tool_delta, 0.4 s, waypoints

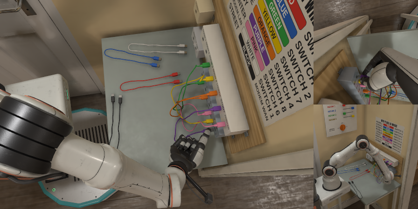R 175 807 158, 59 9 80, -10 99 -3, 0, tips 20 53 176, 23 81 178, 10 64 89, -14 61 80, -31 59 72. Camera 920, -1 95 32, 100 1 0

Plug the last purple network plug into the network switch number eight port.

R498500498t502506498i501493498m500500502r500499502l501500501
